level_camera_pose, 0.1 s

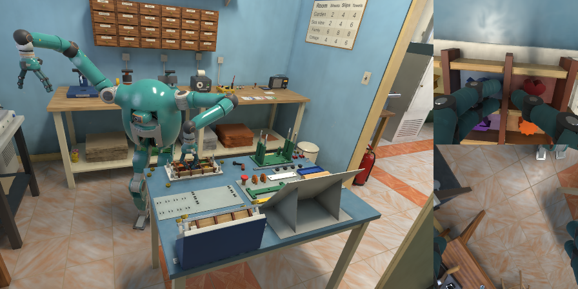R -890 397 1261, 0 100 0, 100 0 -4, 126, tips 0 -75 146, 12 74 147, -12 74 147. L -85 746 1189, 4 100 1, -92 4 -39, 11, tips 0 15 145, 12 -14 147, -12 -14 147. Base. Camera 805, 4 45 89, 100 -9 0
R278599565500600500600500496126t500500500i500500500m500500500 L479687547504600501408504461011t500500500i500500500m500500500 B500500500

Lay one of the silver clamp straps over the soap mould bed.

L480681546503600500412503453027t500512500i500488500m500488500
